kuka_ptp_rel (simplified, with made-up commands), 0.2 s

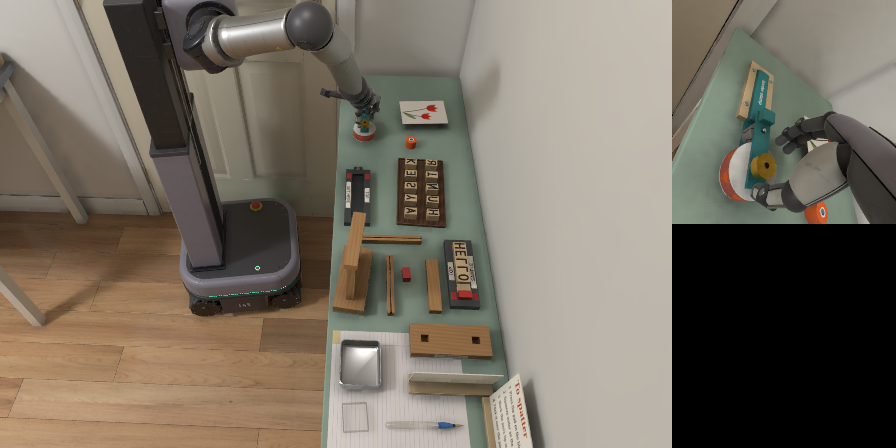R joints 125 31 16 117 132 -7 156, 442 -94 68, 0 0 -100, 61 79 0, 46, tips 13 10 104, 20 68 105, 5 68 105, -8 34 56. Torso joints 801. Base. Camera 234 -1249 1075, 7 61 -79, 99 -11 0

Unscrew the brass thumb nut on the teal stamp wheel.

PTP_REL {A1 -1.49, A2 -0.25, A3 0.19, A4 -0.85, A5 -0.15, A6 -0.64, A7 -0.19}
GRIP(36.7)
SET_thumb({thumb_x -0.1, thumb_y 6.0, thumb_z 0.0})
SET_index({index_x 0.0, index_y -4.7, index_z 0.0})
SET_middle({middle_x 0.0, middle_y -4.6, middle_z 0.0})
